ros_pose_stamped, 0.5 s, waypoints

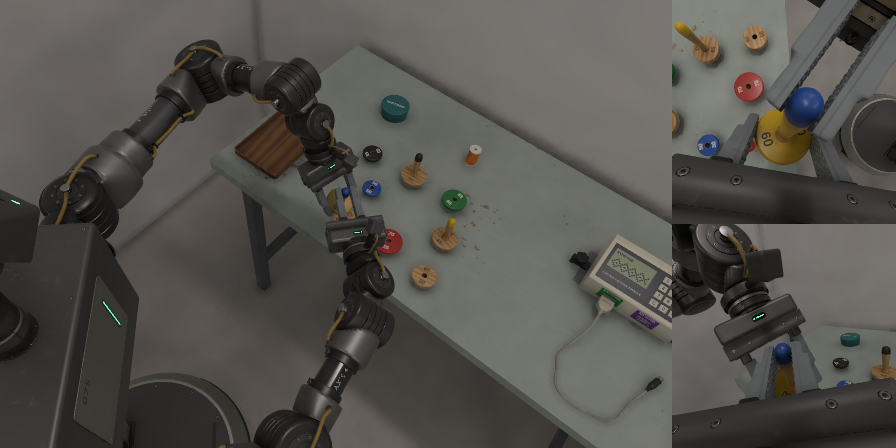R 546 333 250, -10 100 2, 100 10 -2, 18. L 543 360 185, 31 -31 -90, -86 -49 -13, 58. Camera 419 -296 1120, 10 54 -84, 99 -10 5
right_pose: {position: {x: 0.5464, y: 0.3334, z: 0.2504}, orientation: {x: -0.474, y: -0.513, z: -0.477, w: 0.534}}
right_gripper: {position: 0.0182}
left_pose: {position: {x: 0.5427, y: 0.3604, z: 0.1847}, orientation: {x: 0.834, y: -0.504, z: 0.218, w: 0.053}}
left_gripper: {position: 0.0583}

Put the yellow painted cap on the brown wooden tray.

right_pose: {position: {x: 0.5469, y: 0.3336, z: 0.2471}, orientation: {x: -0.478, y: -0.516, z: -0.475, w: 0.528}}
right_gripper: {position: 0.0000}
left_pose: {position: {x: 0.5427, y: 0.3587, z: 0.1896}, orientation: {x: 0.832, y: -0.505, z: 0.222, w: 0.055}}
left_gripper: {position: 0.0483}
